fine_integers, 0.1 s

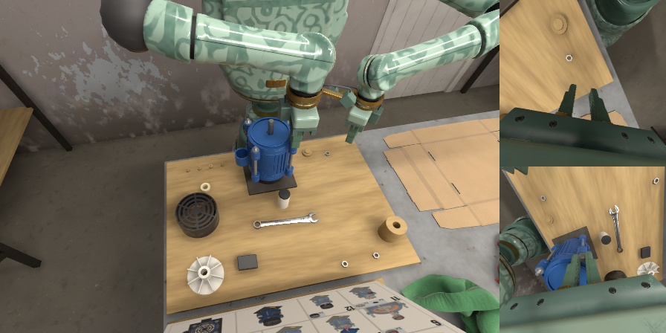R 394 11 1016, -1 -1 -100, 100 -2 -1, 12. L 296 209 907, 0 1 -100, -80 59 1, 25. Base. Camera 800 -112 1483, -59 2 -81, 7 100 -2
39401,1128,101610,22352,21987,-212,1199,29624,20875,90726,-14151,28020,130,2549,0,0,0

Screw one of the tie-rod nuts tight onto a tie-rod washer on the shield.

39389,1309,101568,27160,15707,-14,0,29608,20916,90703,-14148,28023,122,2549,6,-9,-3
